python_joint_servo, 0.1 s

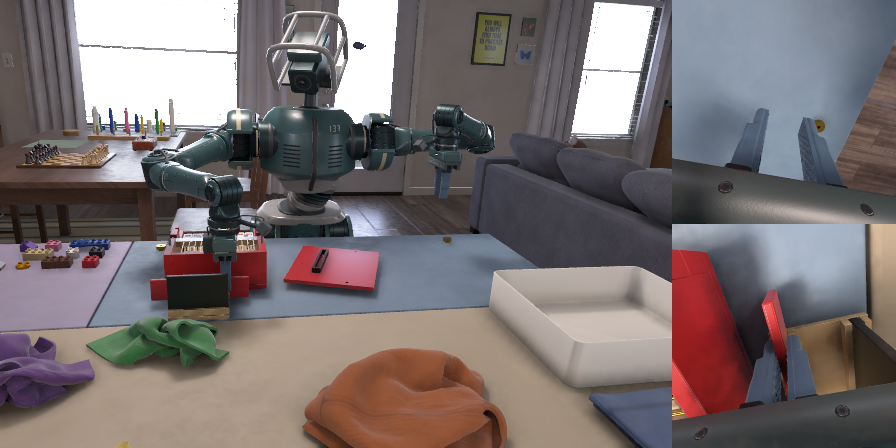R joints 80 38 -78 74 -99 93 -55, 560 -250 40, 0 0 -100, 100 1 0, 7. L joints 114 83 -92 129 -73 105 -41, 310 332 180, 1 0 -100, -100 -1 -1, 30. Torso joints 264. Base. Camera 1605 -227 507, -93 19 -30, 19 98 4
right.servo_j([1.390, 0.667, -1.367, 1.292, -1.731, 1.618, -0.969])
right.gripper.move(0.007)
left.servo_j([1.998, 1.448, -1.598, 2.253, -1.281, 1.834, -0.713])
left.gripper.move(0.030)
torso.move(0.264)
base.move(0.000, 0.000, 0.000)

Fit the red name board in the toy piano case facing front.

right.servo_j([1.413, 0.668, -1.360, 1.298, -1.721, 1.645, -0.965])
right.gripper.move(0.000)
left.servo_j([1.998, 1.449, -1.598, 2.254, -1.281, 1.834, -0.714])
